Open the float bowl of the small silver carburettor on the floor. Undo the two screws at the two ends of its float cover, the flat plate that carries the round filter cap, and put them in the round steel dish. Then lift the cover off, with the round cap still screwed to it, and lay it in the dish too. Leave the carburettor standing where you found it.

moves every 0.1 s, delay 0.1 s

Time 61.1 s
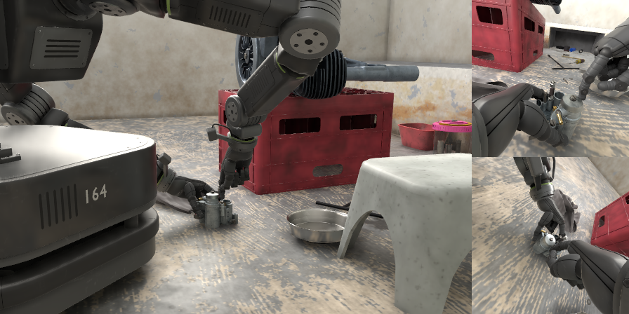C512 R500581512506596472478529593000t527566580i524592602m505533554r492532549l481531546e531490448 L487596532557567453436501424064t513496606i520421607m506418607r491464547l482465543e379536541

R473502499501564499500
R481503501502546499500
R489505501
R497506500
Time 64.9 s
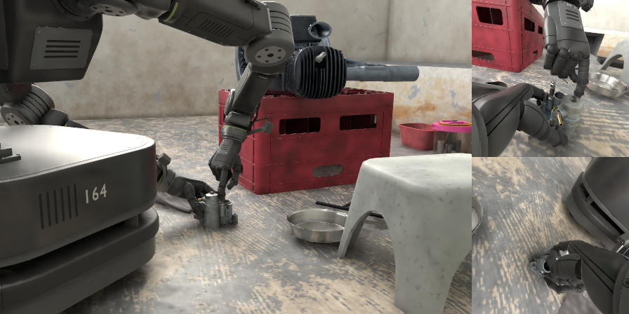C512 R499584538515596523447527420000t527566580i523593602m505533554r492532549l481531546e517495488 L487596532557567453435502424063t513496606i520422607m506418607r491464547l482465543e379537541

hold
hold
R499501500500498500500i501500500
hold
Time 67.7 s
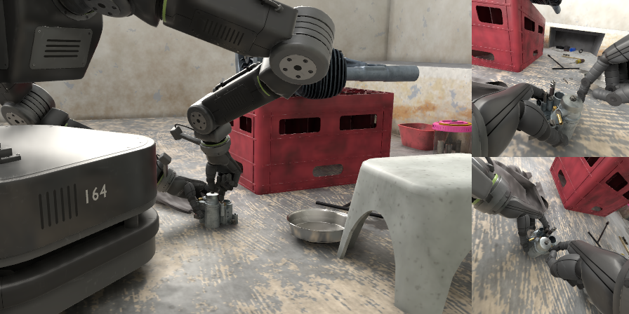C512 R491583511487596475545528585000t527566580i524592602m505533554r492532549l481531546e528500448 L487596532557567453436501424063t513496606i520422607m506418607r491464547l482465543e379536541

R501502501
R501502502
R501502502
hold
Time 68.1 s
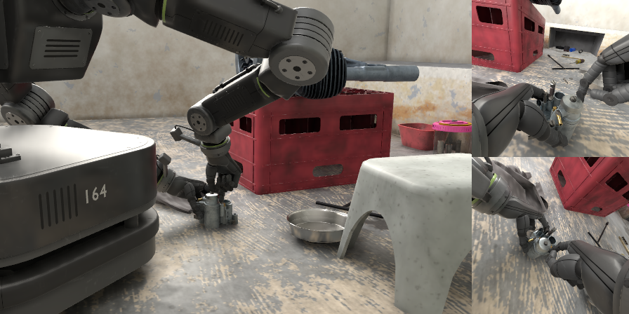C512 R491583512487596476545527585000t527566580i524590602m505533554r492532549l481531546e528501449 L487596532557567453435501424064t511496606i520422607m506418607r491464547l482465543e379536541

R501502500i500503499
hold
R500502498
Re501498503
Ri500504499 Lt503478500
Ri500504499
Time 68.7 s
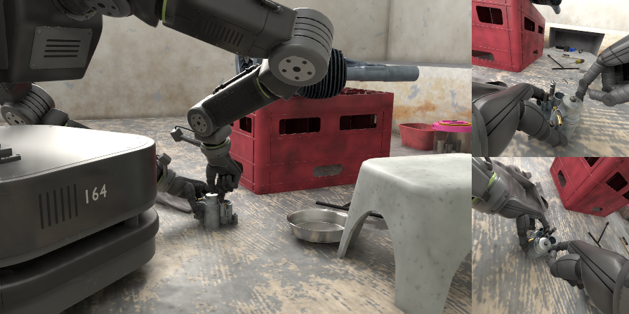C512 R491584512487596476544527585000t527566580i524590602m505533554r492532549l481531546e528501449 L487596532557567453435501424064t511496606i520422607m506418607r491464547l482465543e379537541

Ri500505499
hold
R501501500499498500500
R508502499499483500500 Lt504478500
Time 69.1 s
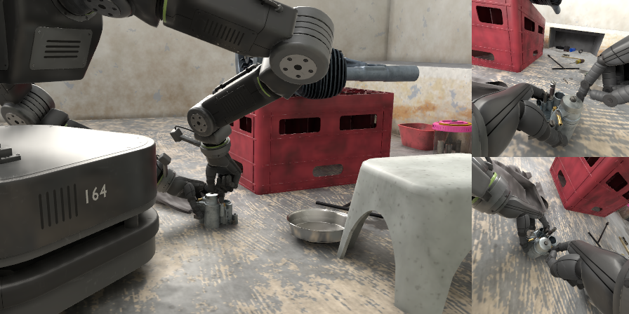C512 R491584512487596476544527585000t527566580i524591603m505533554r492532549l481531546e528500449 L487596532557567453435501424063t512496606i521422607m506418607r491464547l482465543e379537541

R515502498499466500500i501506497
R522502500499452500500
R524502503499446500500e506476504
R524501507499444500500i501506497
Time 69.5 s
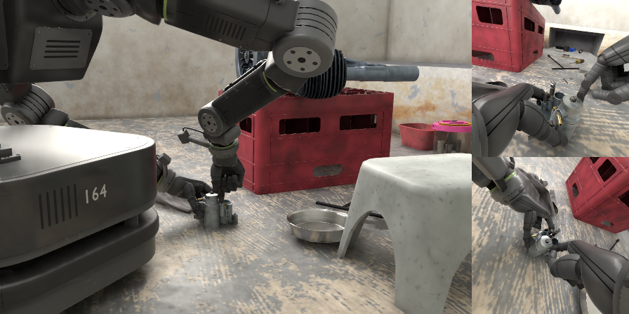C512 R495584511495596473516527595000t527566580i524591603m505533554r492532549l481531546e530497447 L487596532557567453435501424063t512496606i521422607m506418607r491464547l482465543e379537541

R523501511499443500500
R521501515499444499500
R519501519500444499500
R515500522500444499500
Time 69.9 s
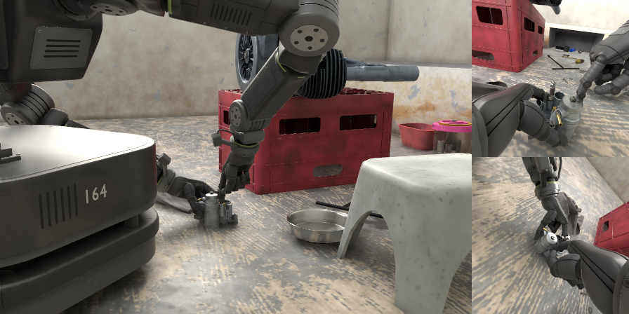C512 R503584514513596476455527585000t527566580i524593602m505533554r492532549l481531546e531489453 L487596532557567453435501424063t512496606i521422607m506418607r491464547l482465543e379537541

R511500523500444500500
R506500525499444500500 Lt505478500i499512501
R503501525500444500500i500503499e487512540
R498501525500443499500i500502499
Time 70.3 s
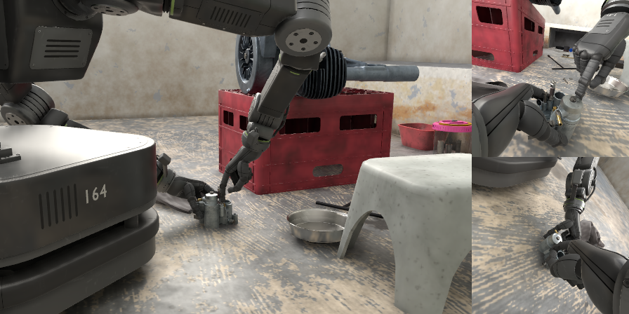C512 R508584522525596489413527540000t527566580i525594601m505533554r492532549l481531546e529490463 L487596532557567453435501424063t512496606i520422607m506418607r491464547l482465543e379537541

R494501525500443499500
R490500523500443499500
R487501522500444499500e479506541
R483501519500444499500e478503539
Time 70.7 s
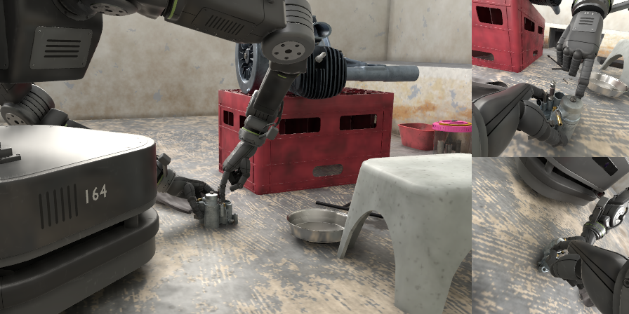C512 R507584531526596506406527478000t527566580i524594601m505533554r492532549l481531546e524494476 L487596532557567453435501424063t512496606i520422607m506418607r491464547l482465543e379537541

R481501517500444499500i501501500e478501536
R479501512500443499500i501501500e480500530
R478501509501445499500e483499525
R483501506501460499500i502501500
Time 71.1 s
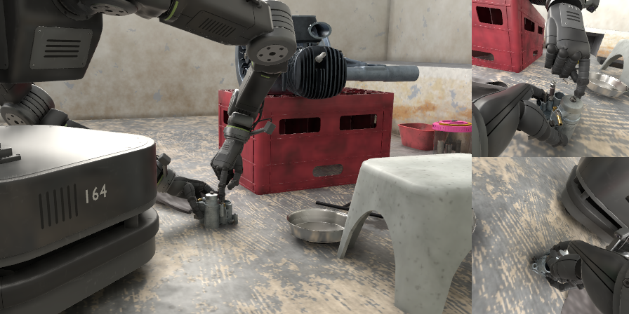C512 R501584537517596521439527425000t527566580i523593601m505533554r492532549l481531546e517494488 L487596532557567453435502424063t512496606i520422607m506418607r491464547l482465543e379537541

hold
R496501501500492500500
hold
hold
